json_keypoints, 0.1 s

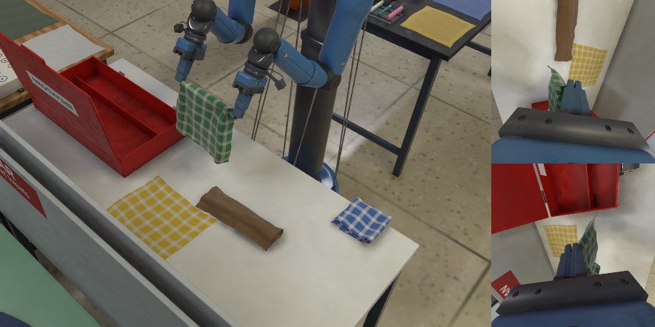R 492 -126 306, 50 0 -87, -87 0 -50, 2. L 493 123 309, 49 0 -87, 87 0 49, 2. Base. Camera 1357 899 1305, -53 -45 -72, -67 74 3
{"right": {"points": [432.5, -125.6, 410.3, 501.9, -126.2, 311.7, 482.7, -126.2, 300.7]}, "left": {"points": [433.8, 123.2, 412.9, 502.4, 123.2, 313.9, 483.5, 123.2, 303.2]}, "base": [0.0, 0.0, 0.000]}

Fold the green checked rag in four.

{"right": {"points": [432.5, -125.8, 410.1, 501.0, -126.3, 311.1, 483.7, -126.4, 301.1]}, "left": {"points": [433.5, 123.4, 413.0, 501.5, 123.3, 313.6, 484.1, 123.4, 303.7]}}
